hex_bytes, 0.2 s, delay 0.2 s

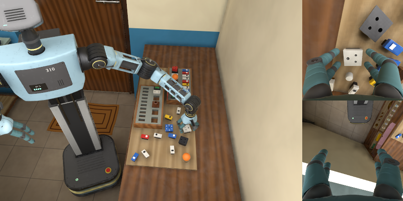R -504 705 411, 0 100 0, 95 0 30, 112, tips 19 -66 131, 19 66 131, -19 66 131, -19 -66 131. L 210 1089 726, -1 100 0, -98 -1 -22, 60, tips 18 38 131, 19 -38 131, -19 -38 131, -19 38 131. Base. Camera 1132, 0 76 65, 100 0 0

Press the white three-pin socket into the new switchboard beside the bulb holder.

8008008008008008000008008008008008008008008008008008008008008008008008008009B48007F27F48008267EE8008267EE8007DA7EE800800800
